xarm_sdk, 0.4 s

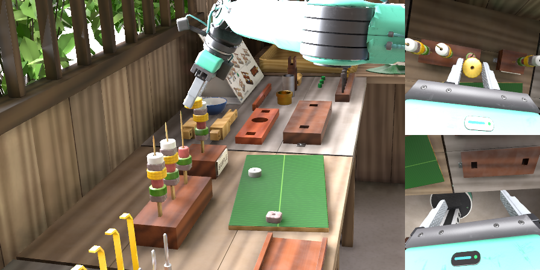R 472 -382 310, 0 0 -100, 0 -100 0, 110. L 739 71 257, 49 -6 -87, -12 -99 0, 38. Camera 476 1330 608, 18 -93 -32, -98 -17 -6
right.set_servo_cartesian([471.5, -381.6, 309.5, 180.0, 0.1, 0.0])
right.set_gripper_position(850)
left.set_servo_cartesian([738.6, 70.6, 256.6, -179.9, -29.8, -6.7])
left.set_gripper_position(293)

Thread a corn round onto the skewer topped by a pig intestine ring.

right.set_servo_cartesian([471.5, -381.5, 309.5, 180.0, 0.1, 0.0])
left.set_servo_cartesian([742.4, 69.6, 257.0, -180.2, -29.8, -6.5])
left.set_gripper_position(281)
